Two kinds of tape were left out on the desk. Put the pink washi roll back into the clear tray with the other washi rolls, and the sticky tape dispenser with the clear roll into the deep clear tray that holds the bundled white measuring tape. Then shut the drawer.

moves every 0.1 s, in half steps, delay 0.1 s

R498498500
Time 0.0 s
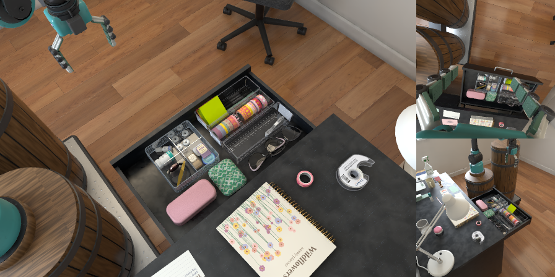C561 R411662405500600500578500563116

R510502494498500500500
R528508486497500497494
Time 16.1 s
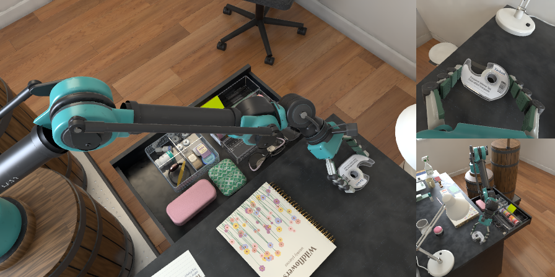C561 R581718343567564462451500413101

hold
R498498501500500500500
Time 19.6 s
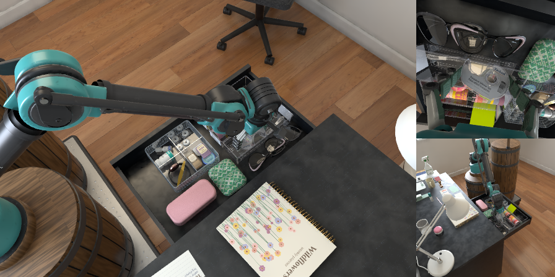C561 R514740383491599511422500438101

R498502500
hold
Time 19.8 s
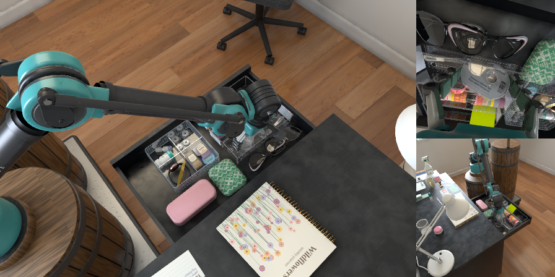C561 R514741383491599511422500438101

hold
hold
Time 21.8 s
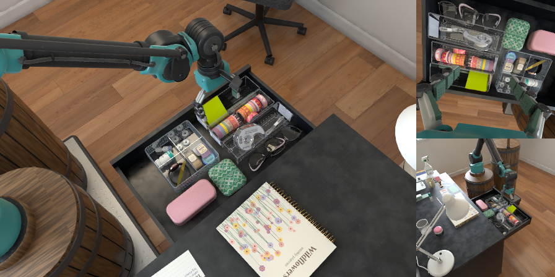C561 R490711395510599489422500438111

hold
hold
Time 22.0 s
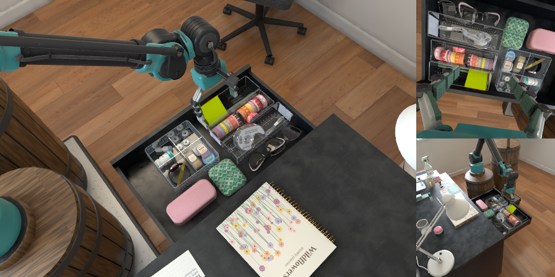C561 R489711396510599488422500438111

hold
hold
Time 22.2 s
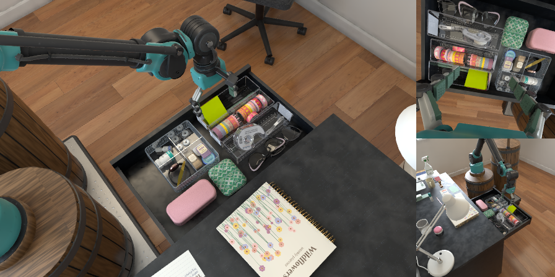C561 R489711396510599488422500438111

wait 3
R482502508495500495489
R460506521490498491463
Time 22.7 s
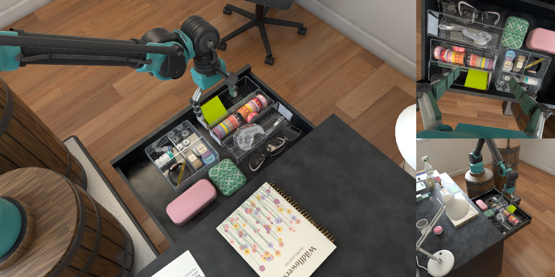C561 R488711396511598487422500438111

R429508538481498485500
R405512551476500482460
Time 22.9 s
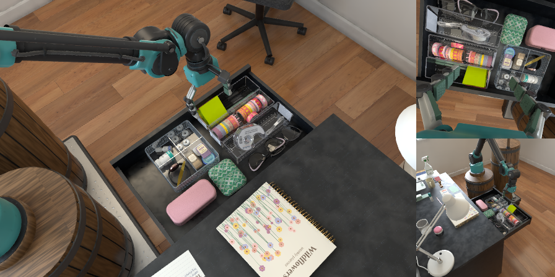C561 R481713400516597481422500437107

R391514560472500479460
R389518559471500476460
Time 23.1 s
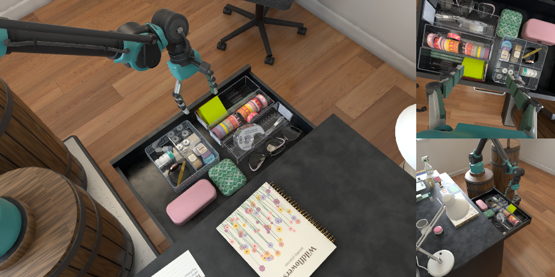C561 R470714406524593471422500437083

R396528557472500479460
R410542550476500482460
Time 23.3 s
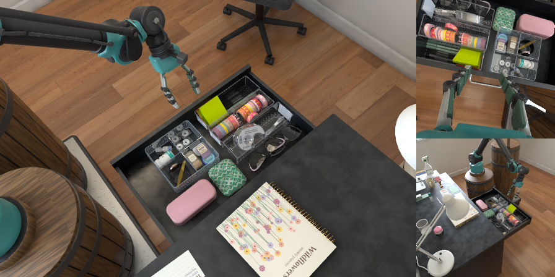C561 R458717412532587462422501437054

R444564528484500488466
R480578505
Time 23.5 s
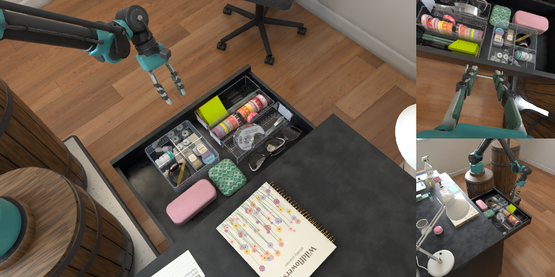C561 R452722416536583457423501437032

R508564483498502501500
R522536468
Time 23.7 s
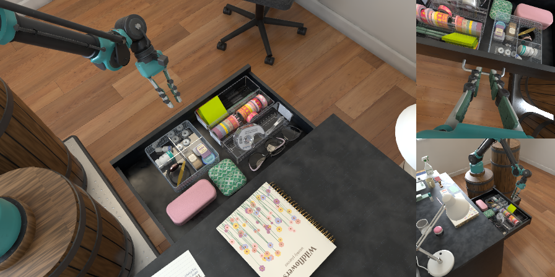C561 R452731415537582456423501437020

R528514462
R530502460
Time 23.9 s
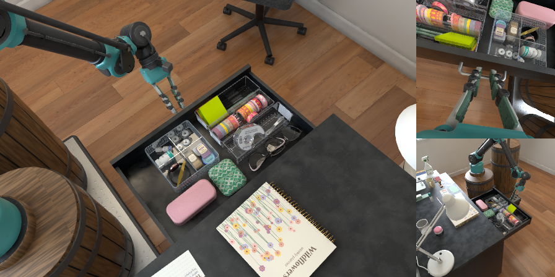C561 R455734411536582455422500437020

R536498455
R551498436
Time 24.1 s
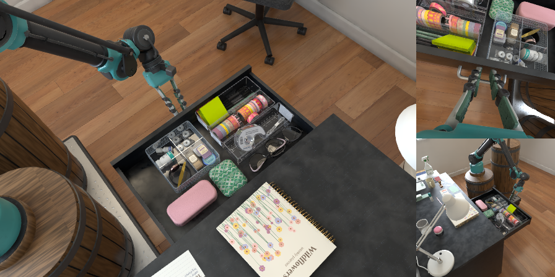C561 R457734409536582456422500437020

R562498422499500498500
R566498415
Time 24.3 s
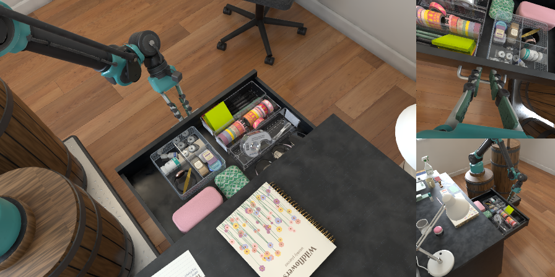C561 R464734401535583456422500437020

R569498412
R568498414
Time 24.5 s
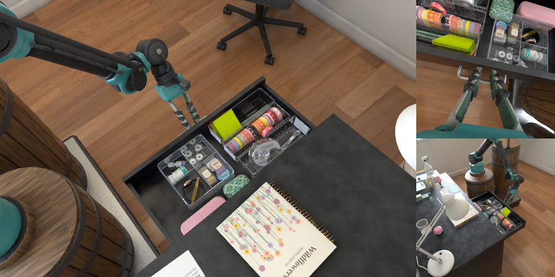C561 R470734392536583456423500437020

R568498414
R568498414
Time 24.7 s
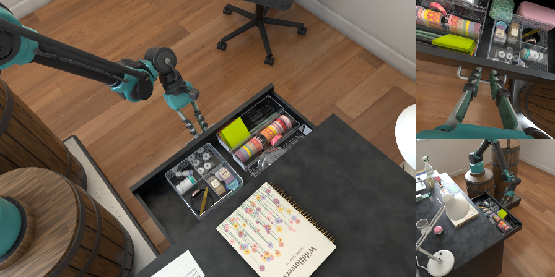C561 R475734386535583456423500437020

R568498416
R565498417
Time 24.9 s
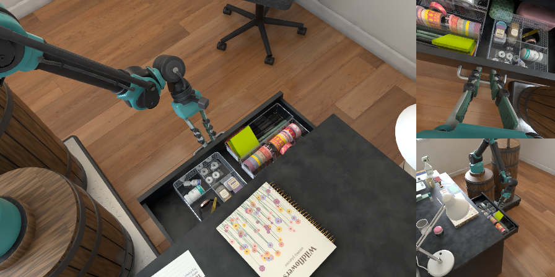C561 R483734376535583456422500437020

R562498422
R557496427
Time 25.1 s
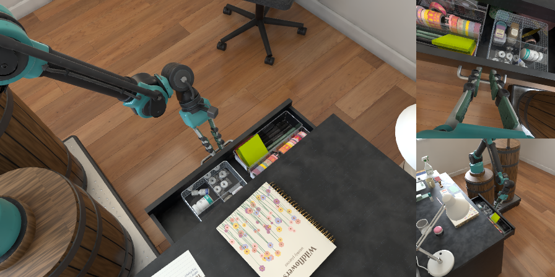C561 R489734369535583456422500437020

R553496433
R551496436
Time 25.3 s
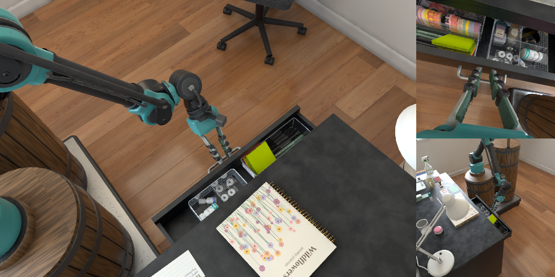C561 R495734363535583456422500437020

R547496442
R542496444
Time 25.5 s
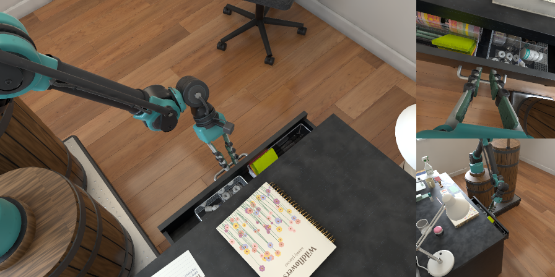C561 R498734358535583456422500437020

R539496450
R536496453
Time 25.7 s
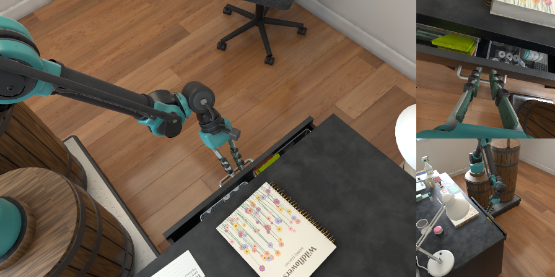C561 R503734353535583456422500437020

R533496459
R530496462
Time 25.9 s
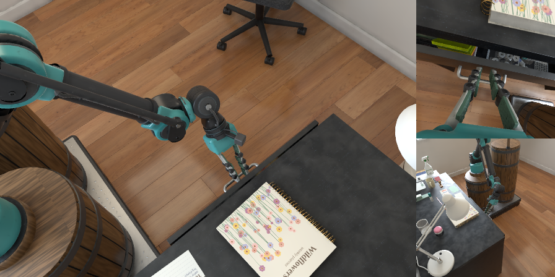C561 R505734350535583456422500437020

R524496469
R521496472
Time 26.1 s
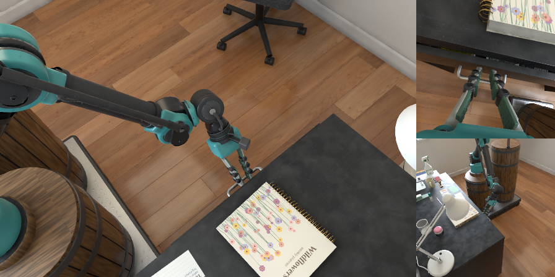C561 R507734347535583456422500437020

R518496478
R513496481
